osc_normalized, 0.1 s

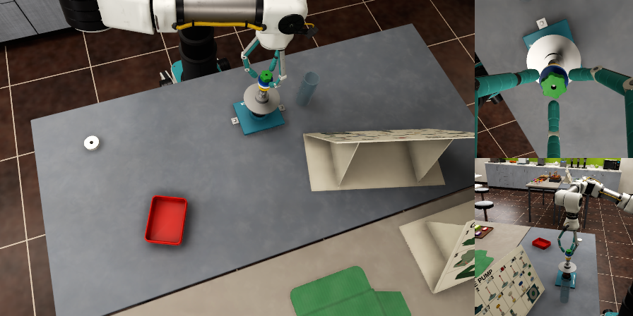R 488 22 1037, 0 0 -100, 53 -85 0, 44, tips 0 -28 200, 24 14 200, -25 14 199. Base. Camera 934 -310 1791, -32 19 -93, 43 90 4

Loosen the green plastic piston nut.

[-0.001, 0.005, 0.000, -0.002, 0.001, -0.320, 0.50, 0.000, 0.000, 0.000, 0.000, 0.000, 0.000, 0.000, 0.000, 0.000, 0.000, 0.000, 0.000]
